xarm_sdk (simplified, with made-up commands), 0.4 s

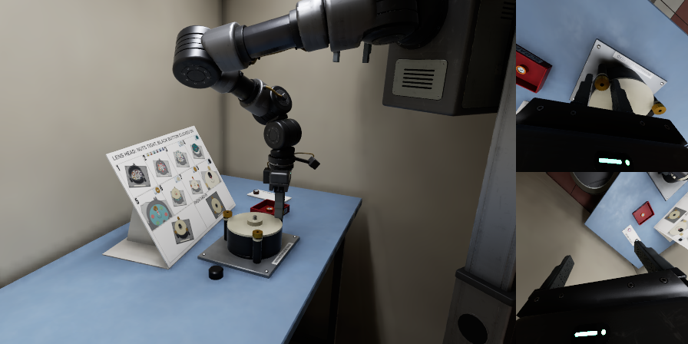R 456 -22 488, 0 0 -100, 0 100 0, 110. L 317 309 93, 0 0 -100, -79 62 0, 34. Base. Camera -454 808 479, 84 -47 -29, -48 -88 2
right.set_servo_cartesian([456.4, -22.0, 487.9, 180.0, 0.0, -180.0])
right.set_gripper_position(850)
left.set_servo_cartesian([317.3, 308.9, 93.2, 180.0, -0.1, -128.2])
left.set_gripper_position(259)
base.move(0.0, 0.0, 0.0)

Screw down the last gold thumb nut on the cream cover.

right.set_servo_cartesian([456.4, -21.8, 488.0, 180.0, 0.0, -179.9])
left.set_servo_cartesian([316.6, 309.1, 92.8, 180.0, -0.1, -121.0])
left.set_gripper_position(299)
base.move(0.2, 0.0, 0.0)
